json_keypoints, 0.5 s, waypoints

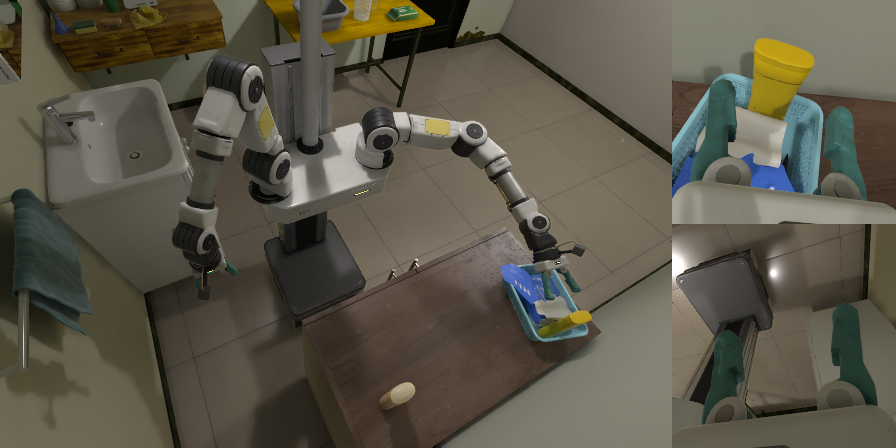R 268 -398 958, 0 0 -100, 0 -100 0, 72. L 677 426 948, 94 -15 -31, -16 -99 0, 72. Camera 696 -326 1741, -48 30 -83, 43 90 7
{"right": {"points": [268.5, -398.5, 1077.8, 268.2, -352.5, 957.8, 268.2, -444.5, 957.8]}, "left": {"points": [564.4, 444.1, 985.5, 670.0, 380.9, 948.6, 684.2, 471.8, 948.4]}}

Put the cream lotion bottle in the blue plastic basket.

{"right": {"points": [268.7, -398.9, 1077.6, 268.5, -352.8, 957.7, 268.6, -444.8, 957.5]}, "left": {"points": [554.8, 285.7, 1014.1, 652.0, 215.0, 968.5, 673.7, 304.4, 969.0]}}
